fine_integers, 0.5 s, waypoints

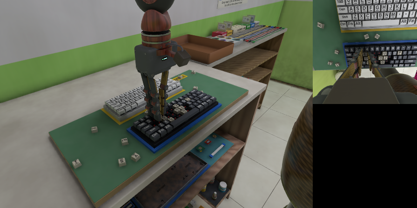R 406 373 70, 0 0 -100, 17 -98 0, 17. Camera 45 595 364, 72 -43 -54, -53 -85 -3
40608,37300,7031,-31275,-2736,-34,1682

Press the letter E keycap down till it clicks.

40630,37302,7237,-31286,-2739,-24,0
